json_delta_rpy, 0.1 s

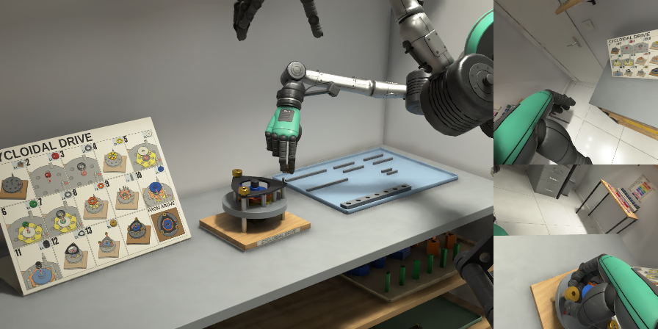R 477 -338 953, 1 0 -100, 26 97 0, 18, tips 16 30 124, 24 64 125, 6 63 125, -10 42 56, -22 41 51. L 541 188 1365, 0 1 -100, -100 0 0, 96, tips 15 12 123, 21 -106 124, 4 -106 125, -13 -107 122, -28 -104 102. Base. Camera 624 1385 1572, -2 -94 -34, -100 3 0

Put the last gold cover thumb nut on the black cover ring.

{"right": {"position": {"x": 3.9, "y": 3.5, "z": -2.0}, "rotation": {"roll": -0.1, "pitch": -0.1, "yaw": 0.6}, "grip": 0.04}}
